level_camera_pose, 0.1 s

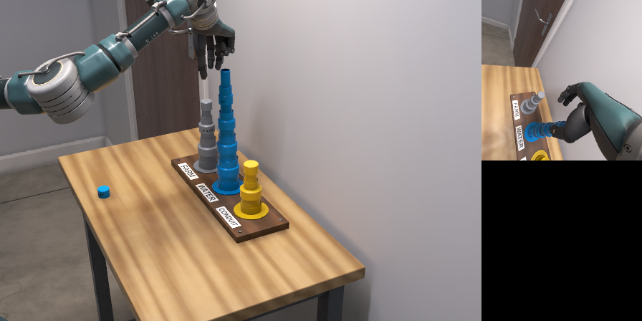R -76 481 1351, 0 100 -1, 32 1 95, 50, tips 15 15 124, 24 79 125, 6 79 125, -10 41 64, -21 39 59. Base. Camera 796, -1 47 88, 100 1 0
R481620588500600499532501595050t500500500i500500500m500500500r500500500l500500500 B500500500

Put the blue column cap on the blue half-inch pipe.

R471629593500600500524500597050i500501501r500500502
